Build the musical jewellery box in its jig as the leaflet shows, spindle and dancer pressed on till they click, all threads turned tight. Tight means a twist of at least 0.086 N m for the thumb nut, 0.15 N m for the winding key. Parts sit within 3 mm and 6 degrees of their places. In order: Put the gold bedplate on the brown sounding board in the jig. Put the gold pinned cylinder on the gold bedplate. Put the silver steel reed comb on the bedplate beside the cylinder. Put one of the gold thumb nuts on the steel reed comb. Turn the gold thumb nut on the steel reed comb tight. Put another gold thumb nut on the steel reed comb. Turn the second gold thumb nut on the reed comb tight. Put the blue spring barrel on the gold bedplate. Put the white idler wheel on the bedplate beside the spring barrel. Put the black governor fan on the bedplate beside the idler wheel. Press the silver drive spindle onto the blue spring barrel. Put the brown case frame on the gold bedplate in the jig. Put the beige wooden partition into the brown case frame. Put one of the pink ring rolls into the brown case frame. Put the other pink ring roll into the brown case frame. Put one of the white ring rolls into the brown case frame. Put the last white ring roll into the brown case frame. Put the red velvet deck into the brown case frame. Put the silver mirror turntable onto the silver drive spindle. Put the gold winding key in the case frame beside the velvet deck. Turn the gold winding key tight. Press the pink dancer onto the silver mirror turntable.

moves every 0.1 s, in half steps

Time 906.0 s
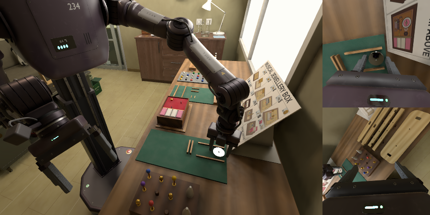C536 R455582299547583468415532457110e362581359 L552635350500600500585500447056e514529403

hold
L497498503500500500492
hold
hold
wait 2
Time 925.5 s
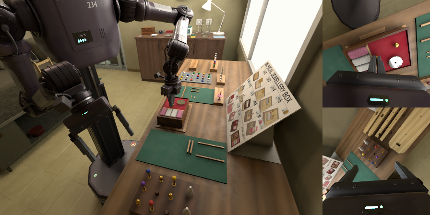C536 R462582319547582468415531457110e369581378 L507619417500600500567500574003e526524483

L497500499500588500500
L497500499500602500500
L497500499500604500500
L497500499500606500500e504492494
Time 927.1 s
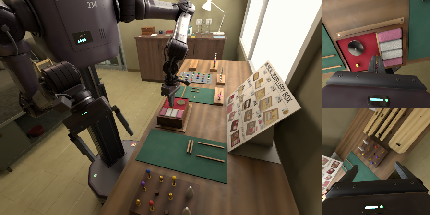C536 R462582319547582468415532457110e369581378 L507619417500600500435500424003e528519480

L499500498500604500500e504492494
L499500498500604500500
L499500498500604500500
L499500498500604500500e505488490
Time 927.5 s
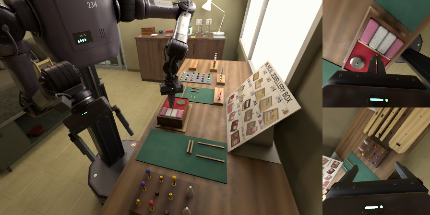C536 R462582319547582468415531457110e369581378 L507619417500600500400500492003e528517480

L499498498499604498500
L499498498499604498500
L499498498500604500500
L499498498500604500500
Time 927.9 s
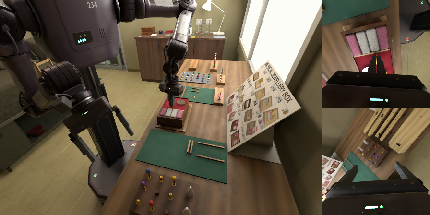C536 R462582319547583468415532457110e369581378 L507619417500600500419500558003e529515478

L499498498500604500500e503490490
L499498498500604500500
L499498498500596500500
L499498498500560500500
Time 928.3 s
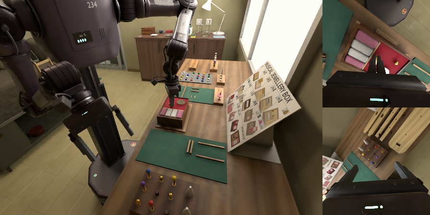C536 R462582319547582468415532457110e369581378 L507619417500600500492500600003e530513477

hold
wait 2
L497498499500500500534
hold
hold
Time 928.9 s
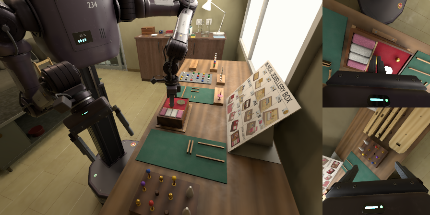C536 R462582319547583468415531457110e369581378 L507619417500600500502500600003e530513477

hold
hold
L498500501
hold
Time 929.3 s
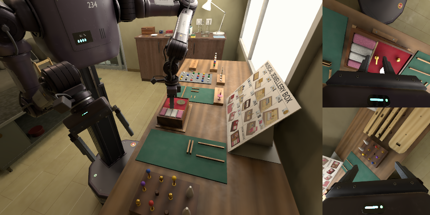C536 R462582319547583468415532457110e369581378 L507620417500600500502500600037e530513477

hold
L498498501499476498500
L498498501499434498500e500502500
L498498501500406500500
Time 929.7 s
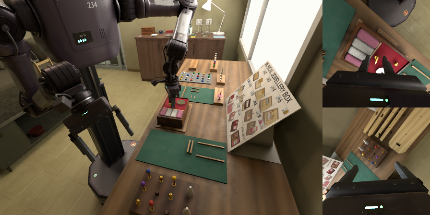C536 R462582319547583468415531457110e369581378 L507619417500600500469500595037e530513477

L496498501500398500500
L496500501500396500500
L497500499498396501500e497508503
L498498501500396500500
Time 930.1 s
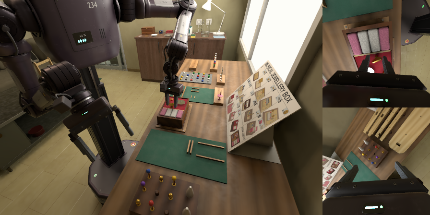C536 R462582319547583468415531457110e369581378 L507620417500600500415500553037e529515478

L498498501500396500500
L498500501500396500500
L498500501499396498500e500502500
L498498501499398498500
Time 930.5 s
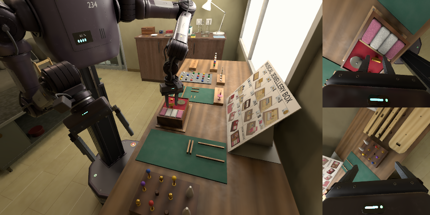C536 R462582319547582468415532457110e369581378 L507620417500600500405500467037e528517479

L497498499500398500500
L497500499500396500500
L498498501500396500500
L498498501500396500500
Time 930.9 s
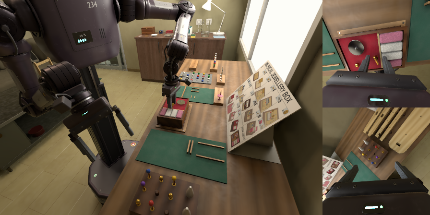C536 R462582319547583468415532457110e369581378 L507619417500600500457500410037e528519481

L496498501500396500500
L498498501500396500500e499502498
L497498499500398500500
L497500499500398500500
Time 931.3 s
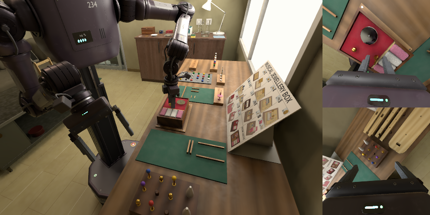C536 R462582319547582468415532457110e369581378 L507619417500600500534500406037e527520481

L498500501500396500500
L498498501500396500500
L498498501500396500500
L498500501500398500500e500502500
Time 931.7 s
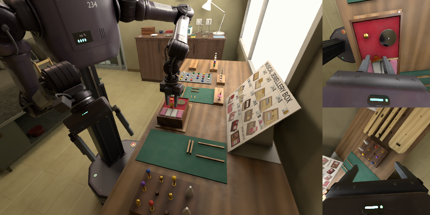C536 R462582319547582468415532457110e369581378 L507620417500600500591500459037e526522483

L498500501500398500500
L497498499500396500500
L496498499500396500500
L496498499500396500500
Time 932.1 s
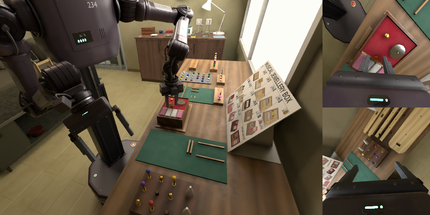C536 R462582319547583468415532457110e369581378 L507620417500600500593500536037e526524483

L498498501500396500500e501500496
L498498501500398500500
L497500499500398500500
L498500501500420500478
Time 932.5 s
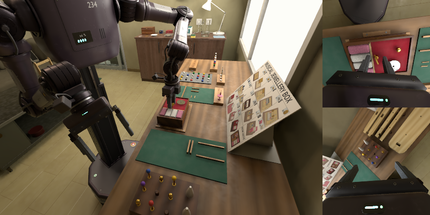C536 R462582319547582468415532457110e369581378 L507620417500600500543500590037e526524483

L498498501500462500500
hold
hold
hold
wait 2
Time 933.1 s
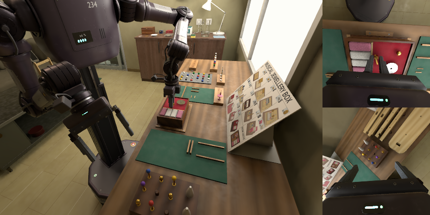C536 R462582319547583468415532457110e369581378 L507620417500600500534500594015e526525483

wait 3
L498500501
hold
L498500501
hold
hold
L497498499500542500496
L497498499500586500500
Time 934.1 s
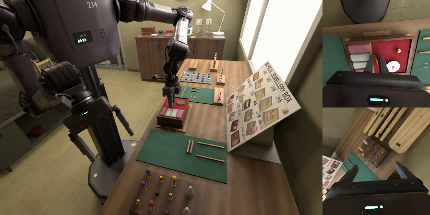C536 R462582319547582468415532457110e369581378 L507620417500600500546500589015e526525483

L498498501500602500500
L497498499500604500500e506488494
L497498499500604500500
L498498501500602500497
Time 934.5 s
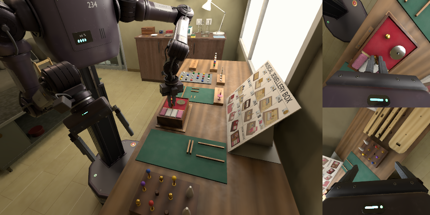C536 R462582319547583468415532457110e369581378 L507620417499600500598501520007e526523482

L498498501499602498500
L498498501499604498497
L498498501500602500500
L500498500500602500500e504490494
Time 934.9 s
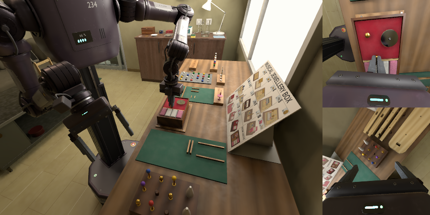C536 R462582319547582468415532457110e369581378 L507620417499600500584500445003e527522482

L500498500499604498500
L500498500499602498500
L500498500499602498500
L500498500499604498500e503490490
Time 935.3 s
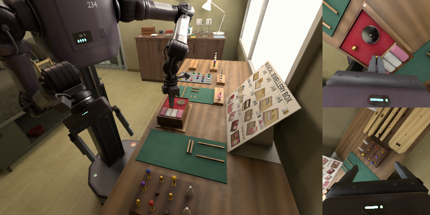C536 R462582319547582468415532457110e369581378 L507620417500600500520500402003e527521482

L502498499499602498500
L502498499501602497500
L502498499501602497500
L501498497500604500500
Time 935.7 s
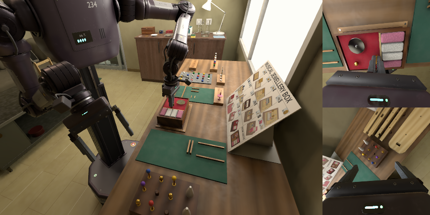C536 R462582319547582468415532457110e369581378 L507620417500600500445500417003e528519480

L501498497500604500500e506488492
L499498498499604498500
L499498498499602498500
L499498498498602501500
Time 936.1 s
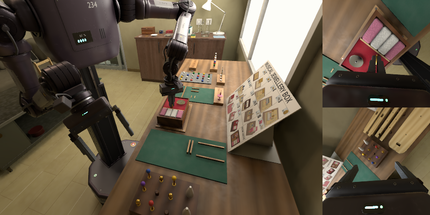C536 R462582319547583468415532457110e369581378 L507620417500600500402500480003e528517479

L499498498498602501500
L499498498499604498500e504486488
L499498498499604498500
L499498498500602500500
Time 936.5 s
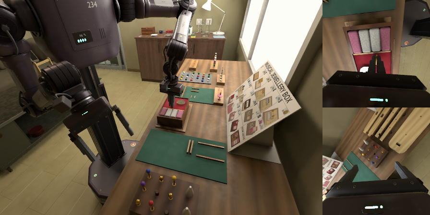C536 R462582319547582468415532457110e369581378 L507620417500600500417500556003e529515478

L499498498500602500500
L497498499500604500500
L497498499500604500500
L497498499500596500500e502490489
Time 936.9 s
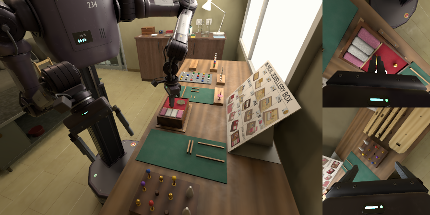C536 R462582319547583468415531457110e369581378 L507620417500600500481500598003e529514477

L497498499500558500500
L497498499500520500500
hold
hold
L497498499500498500533
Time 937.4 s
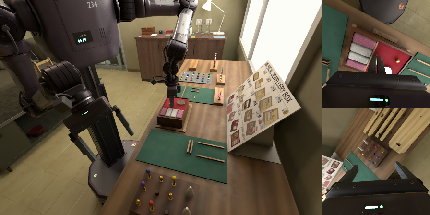C536 R462582319547583468415531457110e369581378 L507620417500600500498500600003e530513476

hold
hold
hold
hold
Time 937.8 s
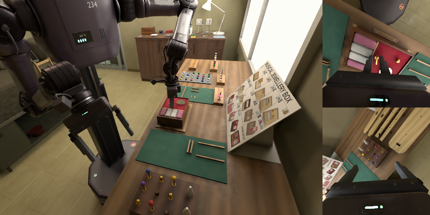C536 R462582319547583468415532457110e369581378 L507620417500600500497500600027e530513476

hold
L498498501500494500500
L498498501500456500500
L498500501500416500500
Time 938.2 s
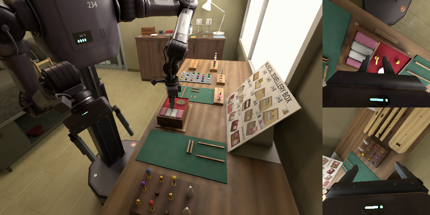C536 R462582319547582468415532457110e369581378 L507620417500600500491500600036e530513477

L498500501500400500500
L496498501500398500500e499506503
L498498501499396498500
L498498501499396498500
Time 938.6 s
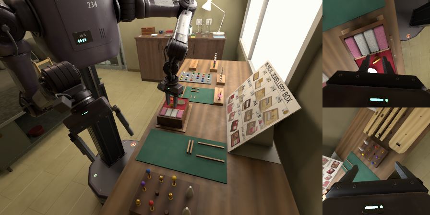C536 R462582319547583468415532457110e369581378 L507620417500600500419500558036e529515478

L498500501500396500500
L498500501500398500500
L498498501500396500500e500502500
L498498501500396500500
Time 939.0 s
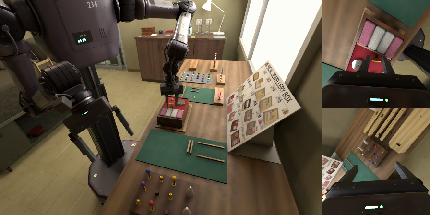C536 R462582319547583468415531457110e369581378 L507620417500600500400500493036e529517479

L497498499500396500500
L498500501500396500500
L498500501499398498500
L497498499499398498500
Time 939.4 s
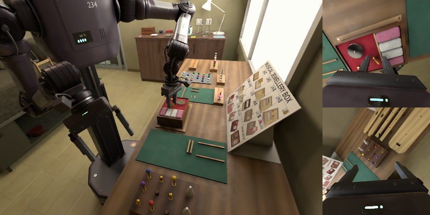C536 R462582319547583468415532457110e369581378 L508620417500600500435500424036e528519480

L496498499500396500500e500504500
L498498501500396500500
L498498501500398500500
L498500501500396500500
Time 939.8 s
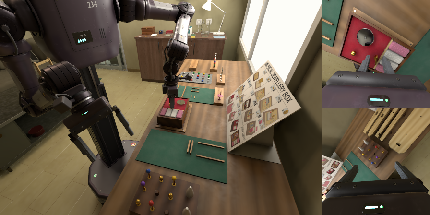C536 R462582319547582468415532457110e369581378 L507620417500600500518500402036e527521481

L498500501500396500500e499504498
L497498499500396500500
L497498499500396500500
L498498501500398500500
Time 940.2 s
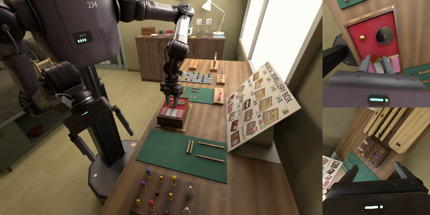C536 R462582319547583468415532457110e369581378 L507620417500600500583500445036e527522482

L498498501500398500500
L496500501500396500500e499504498
L498500501500396500500
L497498499500396500500
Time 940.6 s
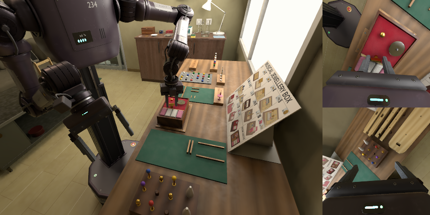C536 R462582319547583468415532457110e369581378 L507620417500600500598500520036e526523483

L496498499500396500500
L498498501500398500500
L498498501500398500500e500502500
L498498501500404500479
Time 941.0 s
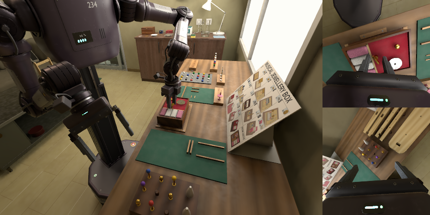C536 R462582319547583468415532457110e369581378 L507620417500600500554500584036e526525483

L497498499500440500500
hold
hold
hold
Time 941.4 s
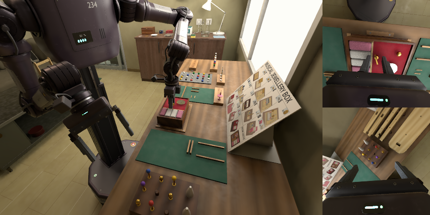C536 R462582319547583468415532457110e369581378 L507620417500600500531500595025e526525483

hold
hold
hold
L498500501500544500496
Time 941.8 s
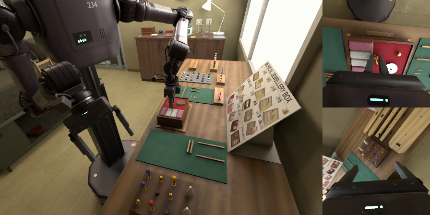C536 R462582319547582468415532457110e369581378 L507620417500600500535500594011e526525483

L498500501500588500500
L497498499499602498497
L497498499499602498500e504490494
L498498501500602500497
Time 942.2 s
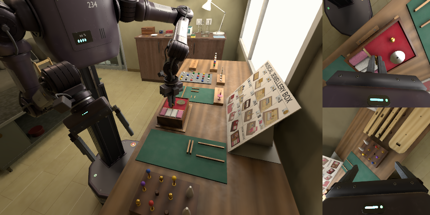C536 R462582319547582468415531457110e369581378 L507620417500600500586500551008e526524483

L498498501500604500500
L498498501500604500500
L498498501502604499500
L498498501500604500500e505490490
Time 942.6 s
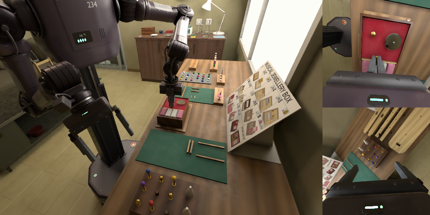C536 R462582319547583468415531457110e369581378 L507620417500600500594500465003e526523482

L500498500500604500500
L500498500499604498500
L500498500499602498500
L500498500499602498500
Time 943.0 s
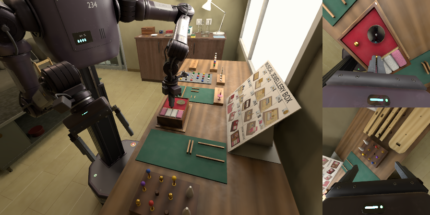C536 R462582319547583468415532457110e369581378 L507620417500600500550500413003e527521482

L500498500499604498500e503490490
L500498500499604498500
L500498500500604500500
L500498500501604497500
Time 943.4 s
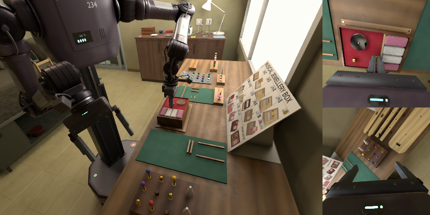C536 R462582319547582468415532457110e369581378 L507620417499600500463500407003e528520481

L499498498499602498500
L499498498500602500500e505488490
L499498498500604500500
L499498498500604500500
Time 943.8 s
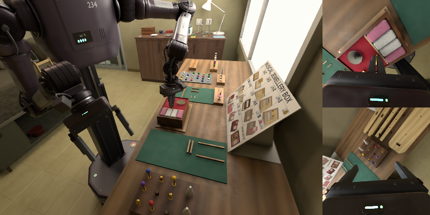C536 R462582319547582468415532457110e369581378 L507620417500600500408500461003e528518479

L499498498500604500500
L499498498500604500500
L499498498500604500500e506486492
L499498498500604500500
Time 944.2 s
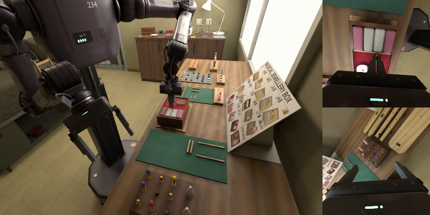C536 R462582319547582468415532457110e369581378 L507620417500600500408500538003e529516478

L499498498500602500500
L499498498500602500500
L497498499500604500500
L497498499500604500500e506486492
